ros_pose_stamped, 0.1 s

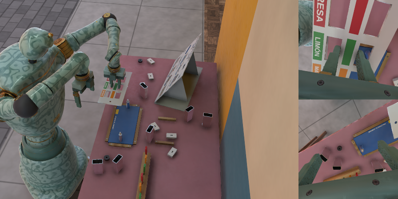R 410 -44 1142, 0 0 -100, 0 100 0, 110. L 402 258 950, 0 0 -100, 98 21 -1, 31. Base. Camera 1096 -970 2244, -26 66 -71, 92 38 1
right_pose: {position: {x: 0.4099, y: -0.0441, z: 1.1417}, orientation: {x: 0.000, y: -1.000, z: 0.000, w: 0.001}}
right_gripper: {position: 0.1100}
left_pose: {position: {x: 0.4020, y: 0.2581, z: 0.9500}, orientation: {x: -0.627, y: -0.779, z: 0.002, w: 0.002}}
left_gripper: {position: 0.0313}
base: {forward: 0.0000, left: 0.0000, turn_left: 0.000}

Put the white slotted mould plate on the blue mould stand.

right_pose: {position: {x: 0.4096, y: -0.0439, z: 1.1419}, orientation: {x: 0.000, y: -1.000, z: 0.000, w: 0.000}}
left_pose: {position: {x: 0.4018, y: 0.2582, z: 0.9505}, orientation: {x: -0.627, y: -0.779, z: 0.002, w: 0.001}}
left_gripper: {position: 0.0005}
base: {forward: 0.0192, left: 0.0101, turn_left: 0.010}
